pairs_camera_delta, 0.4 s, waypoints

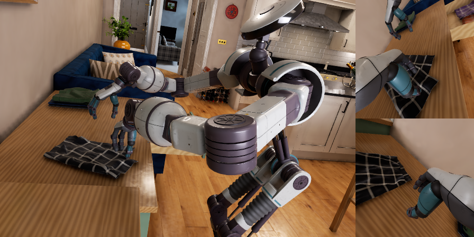R -370 -17 1321, -16 92 35, -89 1 -45, 70, tips 21 13 153, 30 103 155, 6 103 155. L -230 134 1114, -15 93 35, 63 36 -69, 48, tips 21 -24 153, 30 -92 155, 6 -92 155. Base. Camera 1436, 15 -92 -35

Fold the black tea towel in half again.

R: position x=+0 y=+0 z=+0 grip=+1 thumb thumb_x=+0 thumb_y=+0 thumb_z=+0 index index_x=+0 index_y=+0 index_z=+0 middle middle_x=+0 middle_y=+0 middle_z=+0 | L: position x=+16 y=+4 z=-6 rotation rx=-3.5 ry=+24.2 rz=+8.9 grip=-1 thumb thumb_x=+1 thumb_y=-1 thumb_z=+0 index index_x=+0 index_y=+0 index_z=+0 middle middle_x=+0 middle_y=+0 middle_z=+0 | base forward=+0 left=+0 turn_left=+0.0
